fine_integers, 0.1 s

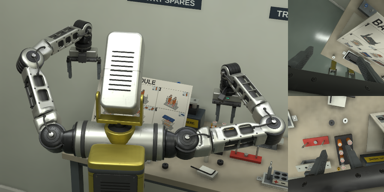R 346 -397 182, 0 0 -100, 20 98 0, 46. L 487 188 284, 0 0 -100, 0 -100 0, 110. Base. Camera -1213 -106 1078, 89 2 -46, 4 -100 3
34630,-39661,18158,-3187,-31217,-31,4610,48693,18778,28358,31406,23,11,11000,0,0,0

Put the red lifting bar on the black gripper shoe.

34251,-43635,15872,-3722,-31248,-6,3911,48694,18781,28353,31413,23,12,11000,-3,3,2
